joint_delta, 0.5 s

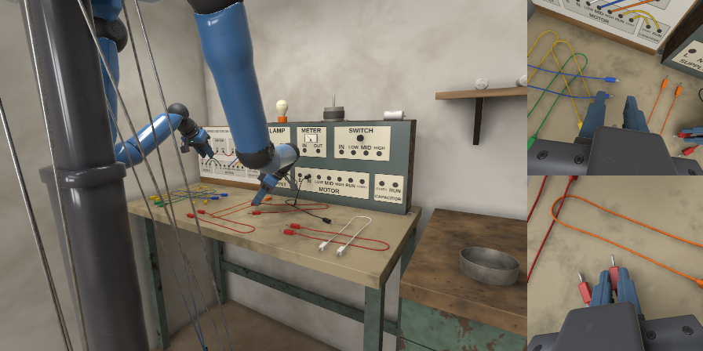R joints -16 18 69 35 -94 -101, 469 25 38, -26 52 -81, 89 46 0, 12. L joints 1 -18 138 -7 -79 9, 444 250 212, 66 13 -74, 20 -98 0, 26. Torso joints 742. Base. Camera -366 -645 373, 78 59 -22, 59 -80 -5

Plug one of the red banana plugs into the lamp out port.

R509441714504493761488
